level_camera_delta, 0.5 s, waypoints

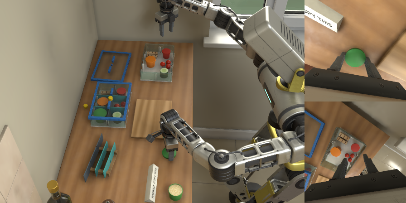R 51 1133 1581, 0 100 0, 78 0 63, 48. L 47 1291 955, 0 100 1, -18 -1 98, 59. Base. Camera 1305, -1 72 69, 100 2 0

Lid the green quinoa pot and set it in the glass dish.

R500500500 L505465475499500499486 B501500500
